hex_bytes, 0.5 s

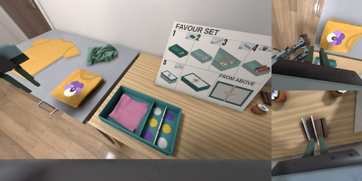R 699 367 272, -1 100 1, -90 -1 44, 18. L -356 260 213, 15 99 -7, 43 0 90, 20. Base. Head 0 53. Camera 431, 0 80 60, 100 0 0

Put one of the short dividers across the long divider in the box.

8057F897380E7F8800D6B800800800800800800D1E800800800800800
